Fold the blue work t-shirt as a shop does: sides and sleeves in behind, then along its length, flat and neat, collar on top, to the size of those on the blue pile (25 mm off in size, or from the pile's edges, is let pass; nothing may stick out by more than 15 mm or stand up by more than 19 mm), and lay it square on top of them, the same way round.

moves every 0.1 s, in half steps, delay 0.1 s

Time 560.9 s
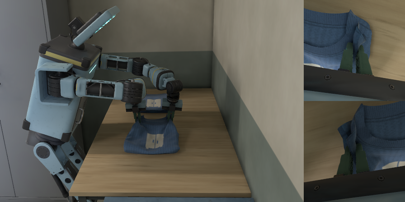C520 R475688686508599514600493494008e475614602 L521687686489598515599511497008e479619737

R498526508492500500500 L500526506492500498500
R498524506494500500500 L502522506492500498500
R500522504494500500500 L500522504494500498500
R500520502494500500500 L500522504494500498500
R500522502494500500500 L500522502494500498500
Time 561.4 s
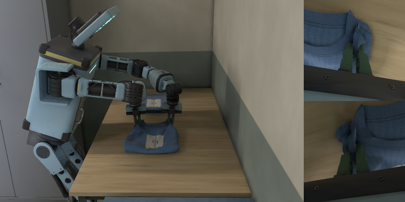C520 R475695687507600507600493494008e475618609 L521693687490599507599510496008e478623742

R500522502494500500500 L500520502494500498500
R500522502494500500500 L500520500494500498500
R500520500494500500500 L500520502494500498500
R500518502496500500500 L500520502494500498508
R500512502498500500500 L504514502
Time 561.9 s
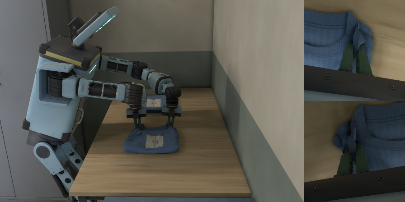C520 R475701688507600501600493495008e474621613 L521699688492600502600508495008e477627744

R500506500 L508506500500500500513
L510500498
L512500500500500500510
L512500500
L512502500500500500510
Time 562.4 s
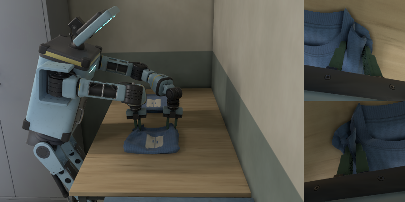C520 R475702688507600500600493495008e474621614 L523701688492600500600508495036e477628743

L512502500
L510500500
L506500500
hold
hold
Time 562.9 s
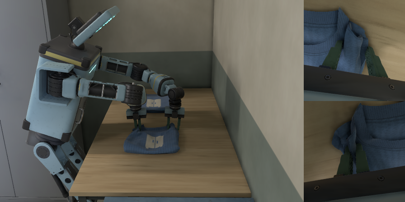C520 R475702688507600500600493495008e474621614 L525701688492600500600508495046e477628741

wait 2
L502482500500500498503e504484508
L502466498500500496506e506476512
L500466490e504478506
L493476478500500500506
L489488466
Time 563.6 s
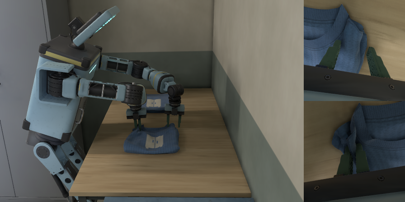C520 R475702688507600500600493495008e474621614 L526695687494600500600506495052e478624742

L487496462
L489510470
L493520480
L498526492
L500526498500500500503
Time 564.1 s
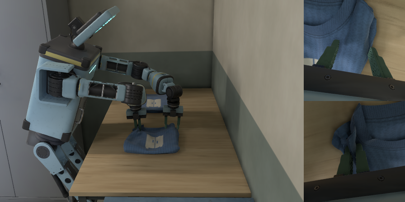C520 R475702688507600500600493495008e474622614 L523696679493600501600507495058e478625737

L500518500
hold
L500500500500500500497
hold
L500500500500500500490
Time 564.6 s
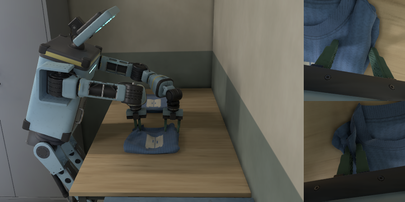C520 R475702688507600500600493495008e474622614 L523700679493600501600507495060e477627735

hold
L500500500500500500510
hold
hold
hold
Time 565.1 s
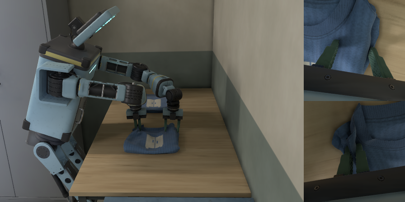C520 R475702688507600500600493495008e474622614 L523699679493600501600507495060e477627735

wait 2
L500504500
L500508500
L500512500
L500512500
L498510500
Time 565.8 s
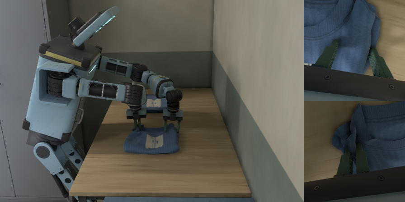C520 R475702688507600500600493495008e474622614 L523701679493600501600507495060e477628735

L498510500
L500512500
L500512500
hold
hold
